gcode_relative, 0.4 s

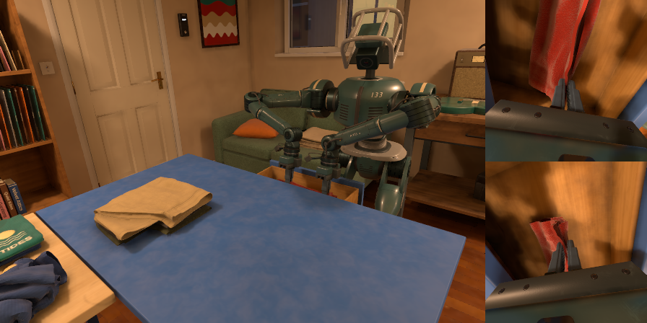R 382 -193 720, 16 -1 -99, -99 5 -16, 7. L 396 -18 718, 15 -1 -99, -99 5 -15, 6. Base. Camera 1421 423 1311, -71 -59 -37, -62 78 -6

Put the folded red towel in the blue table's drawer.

T1 G91 G1 X6.5 Y-0.6 Z20.0 A0.2 B1.0 C0.0 S7.3
T2 G91 G1 X4.6 Y-0.4 Z21.0 A0.0 B0.0 C0.0 S4.1
